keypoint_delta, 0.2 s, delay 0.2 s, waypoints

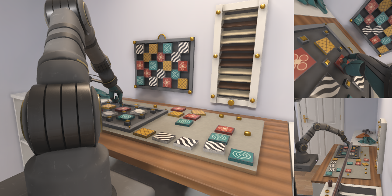R -145 221 850, -5 100 -7, 54 9 83, 0, tips 28 66 79, 24 91 102, 5 34 54. Base. Camera 270, 0 21 98, 100 1 0

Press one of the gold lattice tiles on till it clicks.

R430512546499499497499500496t500500500i500500500m500500501 B499500500
